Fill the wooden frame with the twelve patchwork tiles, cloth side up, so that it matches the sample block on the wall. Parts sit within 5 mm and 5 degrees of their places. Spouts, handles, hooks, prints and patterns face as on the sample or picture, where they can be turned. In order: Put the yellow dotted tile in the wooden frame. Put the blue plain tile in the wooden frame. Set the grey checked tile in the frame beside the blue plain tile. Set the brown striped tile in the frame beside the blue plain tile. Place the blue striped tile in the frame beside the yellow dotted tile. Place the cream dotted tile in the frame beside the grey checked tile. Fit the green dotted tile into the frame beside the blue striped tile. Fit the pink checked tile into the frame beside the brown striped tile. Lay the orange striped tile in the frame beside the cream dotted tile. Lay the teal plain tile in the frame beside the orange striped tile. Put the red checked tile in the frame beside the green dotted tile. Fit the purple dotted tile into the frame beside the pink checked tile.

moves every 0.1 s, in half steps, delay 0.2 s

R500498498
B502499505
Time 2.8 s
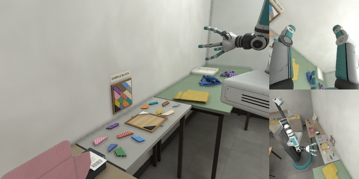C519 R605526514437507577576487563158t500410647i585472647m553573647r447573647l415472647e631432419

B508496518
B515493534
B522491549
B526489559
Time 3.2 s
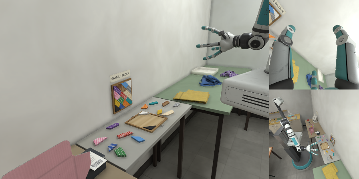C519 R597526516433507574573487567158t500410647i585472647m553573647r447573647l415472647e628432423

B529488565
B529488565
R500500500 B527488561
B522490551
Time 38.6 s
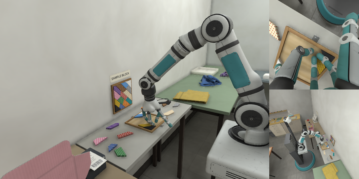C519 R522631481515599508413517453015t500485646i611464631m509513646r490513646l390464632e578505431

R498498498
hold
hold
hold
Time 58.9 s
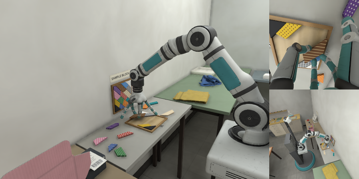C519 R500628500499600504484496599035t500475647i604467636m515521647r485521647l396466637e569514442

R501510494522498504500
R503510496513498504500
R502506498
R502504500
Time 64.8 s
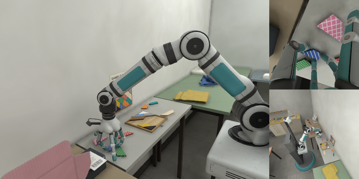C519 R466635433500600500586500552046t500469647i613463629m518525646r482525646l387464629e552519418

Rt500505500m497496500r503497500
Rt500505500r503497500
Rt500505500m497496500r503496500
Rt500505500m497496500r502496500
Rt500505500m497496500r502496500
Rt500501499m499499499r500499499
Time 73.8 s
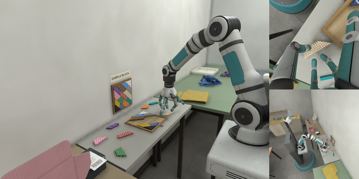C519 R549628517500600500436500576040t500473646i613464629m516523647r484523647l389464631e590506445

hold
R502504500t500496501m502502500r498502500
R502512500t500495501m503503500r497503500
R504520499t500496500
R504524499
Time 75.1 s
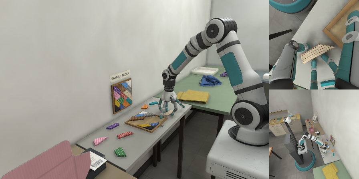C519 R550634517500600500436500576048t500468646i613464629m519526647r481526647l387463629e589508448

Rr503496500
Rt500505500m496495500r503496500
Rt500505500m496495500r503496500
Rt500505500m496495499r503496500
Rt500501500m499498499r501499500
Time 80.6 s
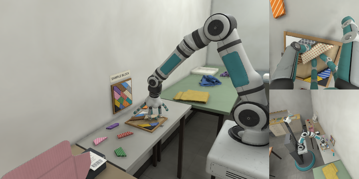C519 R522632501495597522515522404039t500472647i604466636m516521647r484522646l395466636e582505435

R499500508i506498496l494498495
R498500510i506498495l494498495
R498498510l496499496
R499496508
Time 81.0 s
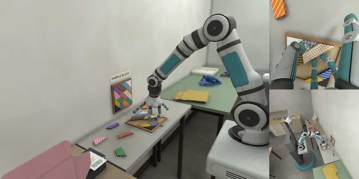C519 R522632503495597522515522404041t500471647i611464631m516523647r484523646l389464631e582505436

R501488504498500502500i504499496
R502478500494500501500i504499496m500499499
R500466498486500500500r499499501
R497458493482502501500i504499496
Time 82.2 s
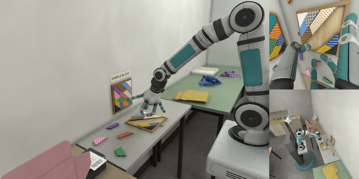C519 R507613477460588527481522404040t500471647i609465632m516523646r484522646l387463629e600497416

R444504393472526521500
R442514392464526508500
R440524392459526491500
R440532392459528477500
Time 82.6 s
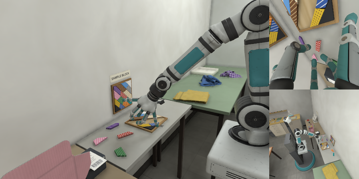C519 R495614453450584521459499409040t500471647i609465632m516523646r484523646l387463629e600496412

R442538394464528465500
R445540401469528458500
R454538419479526456500
R466532439487520459500
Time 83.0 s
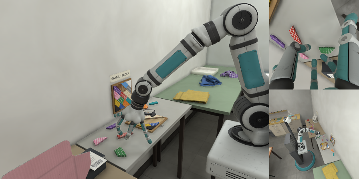C519 R482622430475597506438488422040t500471647i609465632m516523646r484523646l387463629e580501413

R480522464493512470500
R491512484495504481500
R499504496497500491500
hold
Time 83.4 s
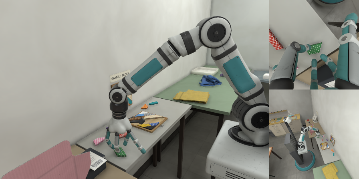C519 R478628420499600501429500430040t500471647i609465632m516523646r484523646l387463629e564509412

R502498500500500500500
hold
R502500502t500499499m501501500r499502500
R502506502t500496499m503503500r497504500
R500512502
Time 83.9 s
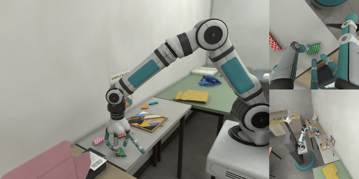C519 R478628420500600501429501430041t500471647i609465632m516523646r484523646l387463629e563510413

R500518500498502502500
R500522500
R502522500
R502516500
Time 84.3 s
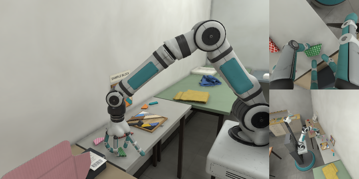C519 R477632421500600500428500430049t500468646i609465632m519526646r481526646l387463629e561511413

R502506500
hold
Ri503499497
Rt500502500i502499498m499499500r501499500l503501502
Ri500500499l504502504
Ri499500500l505502505
R504498501m499499500r501498500l505502504
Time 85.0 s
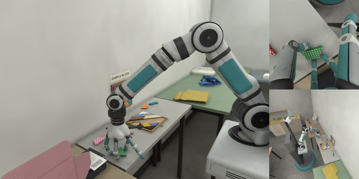C519 R477635421500600500428500430047t500469646i609465633m519525646r481526646l390464631e560512413

Rl503501502
Rr500499500l501500500
Rl499500500
Ri505498496r500501500l499500499
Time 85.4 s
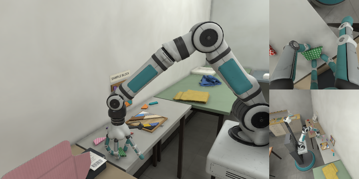C519 R477635421500600500428500430045t500470646i604466637m518525646r482524646l394465634e560512413

Ri506498495m500501500l499500499
Rt500501500m499499500r501499500
Ri502499498l501500501
R502492500
R502480500t500501500i499500501m499498500l503501502
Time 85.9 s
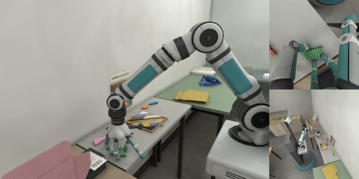C519 R477635421500600500428500430044t500470646i609464633m518524646r482525646l393465634e560512413

R504464503502502502500t500501500
R505454507501504508500t500501501i506499495r501498501l493498494
R515456521500516522500t500504501m498497501r502497501
R527462543502534537500i504499496m498497500r502496500
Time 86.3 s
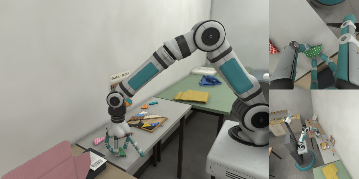C519 R478629421498600500428499431041t500471646i608465634m517523646r483524646l395466636e564509413

R543468569500554547500t500505500i502499498m497496500r503495500
R553476589494572554500t500506500m497496500r503495500
R541484568495554540500t500506500m497496500r503496500
R517492527t500506500m497496500r504495500
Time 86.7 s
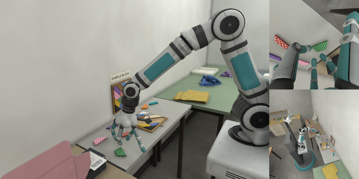C519 R484622433470595505413475457032t500476647i611464631m514519647r485519647l387464629e585500414

Rt500506500m497496500r504495500
R500500500500500500500t500506500m497496500r504495500
Rt500506500m497496500r504495500
Rt500506499m497495499r504495499
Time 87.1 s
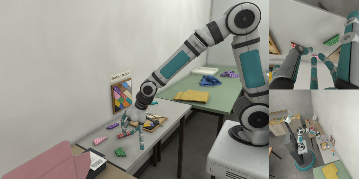C519 R487621439460591510411463472019t500483647i613463629m511515647r489514647l387464629e589499414

Rt500506499m497495499r504495499
Rt500506500m497496500r504495500
Rm497497500r503496500
Rt500503500r504495502
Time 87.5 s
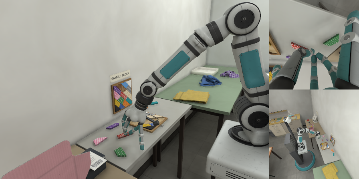C519 R487621439459591510411463473006t500491646i613463629m508510646r494509647l387464629e589499414

Rt500493500m500502500r498504499
R502498500498500498500t500490499m503505499r496507497
R504498499497500491500t500487499m505508499r493511498
R505496497497500485500t500488500m506509500r492512499
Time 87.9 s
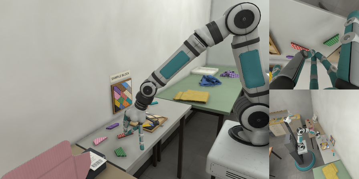C519 R487621439460591510411464473005t500490647i613463629m508509647r494507649l387464629e588499414

R505496495496500479500t500488500m507510500r492511500
R508498491493500472500t500488501m507510501r493510500
R513498486493500468500t500489500m507510500r493510500
R518496481493500470500
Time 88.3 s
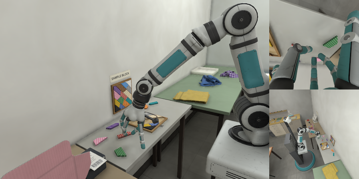C519 R488621438472596507407475474033t500475646i613463629m514519646r486519646l387464629e584500415

R523496476494500475500t500496500
R527498472495500481500
R530498471496500489500
R532498467
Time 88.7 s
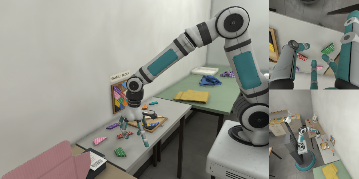C519 R492620433493600502404494474052t500466647i613463629m520527646r480527646l387464629e580501415

R535500464500504500500
R535500464500508502500
R533498465497520504500
R530498467497538504500
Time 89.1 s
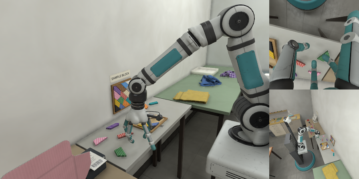C519 R499621425496600501403496476053t500466647i613463629m520527646r480528647l387464629e586499412

R528500468496556501500
R526500470494572501500
R521500473493584503500
R516502477493592503500
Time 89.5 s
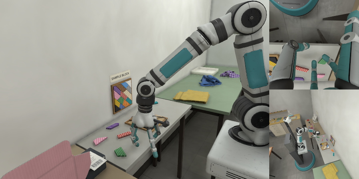C519 R506621418494600501401494510053t500466647i613463629m520527646r480528647l387464629e592498410

R512502480492596501500
R507500483492596501500
R504502487492596501500
R500502490492596501500
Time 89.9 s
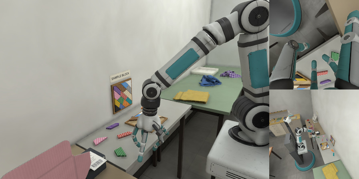C519 R508621413493600500432495573053t500466647i613463629m520527646r480528647l387464629e594497409

R495504493494596501500
R491504496494596501500
R484504499492596499500
R479502502492594499500
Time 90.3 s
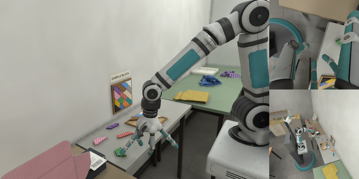C519 R508622411493600501498499600053t500466647i613463629m520527646r480528647l387464629e592498409

R477504506494592499500
R474504508494588499500
R470504511496576499500
R465504514498560500500
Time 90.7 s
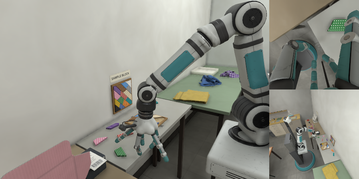C519 R503623411494600500564504577053t500466647i613463629m520527646r480528647l387464629e586499409

R463506514498542500500
R463506516498524498500
R460504519500510498500
R458504519500504498500
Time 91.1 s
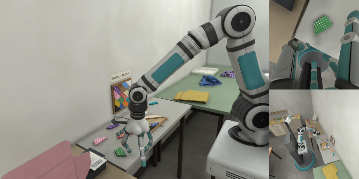C519 R494625414496600500590504544053t500466647i613463629m520527646r480528647l387464629e578502410

R460504517
R464504518500498498500
R469504517
R473504514500500500500
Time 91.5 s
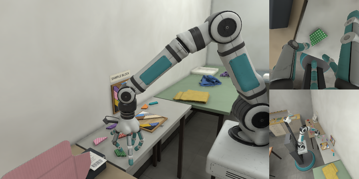C519 R485626418498600500591502542053t500466647i613463629m520527646r480528647l387464629e569506412

R478502510500500500500
R484500509500500498500
R491500506
R493498505
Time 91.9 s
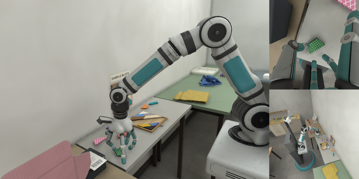C519 R479628421499600500591501542053t500466647i613463629m520527646r480528647l387464629e564509413

R498500502
R500500500
R500498500
hold
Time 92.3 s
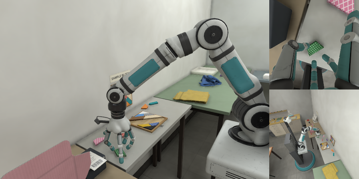C519 R478628422500600500591500542053t500466647i613463629m520527646r480528647l387464629e563510413

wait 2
R502504500498500500500
R502512500
R502520502
R502524502
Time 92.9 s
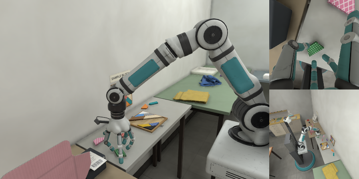C519 R478629422500600500591500542053t500466647i613463629m520527646r480528647l387464629e562510413

R502522500
R502516500
hold
hold
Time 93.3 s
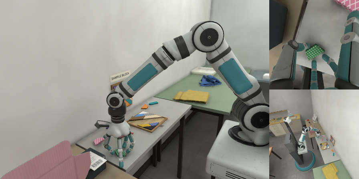C519 R477634422500600499591500542053t500466647i613463629m520527646r480528647l387464629e560512414

hold
Rt500504500m498498500r502498500
Rt500505500m497497500r503496500
Rt500505500m497497500
Rt500505500m497496500r503496500
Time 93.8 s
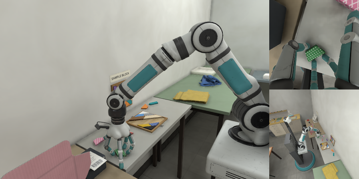C519 R477635422500600500591500542048t500469647i613463629m519526646r481526647l387464629e560512414

Rt500505500m498496500r503496500
Rt500505500m498496500r503496500
Rt500502500m500499500r500499500
Rt500503498i498501501m499498499r501498499l503501502
